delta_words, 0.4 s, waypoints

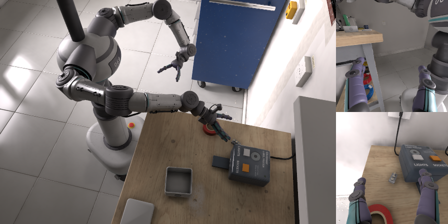R 211 760 433, 84 43 -33, -27 -20 -94, 83, tips 0 -50 96, 8 49 97, -8 49 97. L 5 865 766, -55 7 -83, -83 12 55, 83, tips 0 50 96, 8 -49 97, -8 -49 97. Camera 1732, 0 84 55, 100 0 0

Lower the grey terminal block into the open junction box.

R right 8 down 11 near 5 cw 1 tipleft 1 close 18t500512500i500488500m500488500 L right 0
